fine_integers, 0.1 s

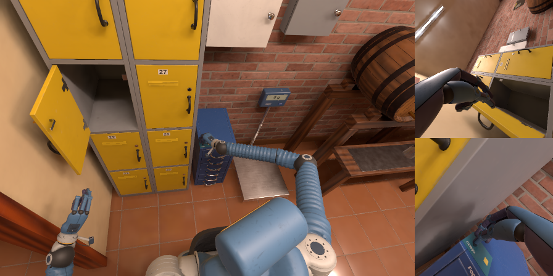R 867 -31 20, 37 17 -91, 83 39 41, 3, tips 15 33 144, 23 51 142, 6 51 142, -10 52 137. L 400 558 399, 100 0 0, 0 57 -82, 0, tips 15 -33 144, 22 -50 143, -1 -35 81, -12 -32 71. Camera -3 223 1269, 58 -19 -79, -16 -98 12
86725,-3078,2011,15343,24273,5121,315,1496,3280,14375,2276,5058,14250,565,5132,14243,-1012,5197,13735,39983,55750,39881,-7462,14348,-7494,0,1519,-3263,14383,2220,-5004,14259,-51,-3478,8136,-1162,-3154,7057

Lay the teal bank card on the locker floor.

86803,-3837,1830,15345,24266,5117,375,1503,3222,14371,2266,4967,14179,567,5161,14195,-1011,5246,13736,39975,55761,39881,-7460,14349,-7488,35,1481,-3285,14379,2200,-4993,14258,-79,-3477,8144,-1146,-3135,7014
